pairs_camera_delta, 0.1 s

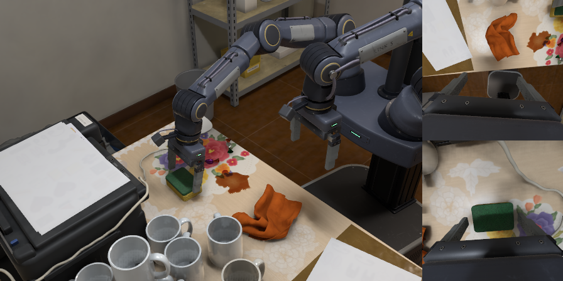R -76 99 1219, -10 84 54, -60 -48 64, 110. L 232 20 1011, 6 77 64, -50 -53 69, 110. Camera 893, -6 -77 -64

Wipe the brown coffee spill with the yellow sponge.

R: position x=+0 y=+14 z=+11 rotation rx=-0.1 ry=+0.0 rz=+0.0 | L: position x=+0 y=+0 z=+0 rotation rx=+0.0 ry=+0.0 rz=+0.0
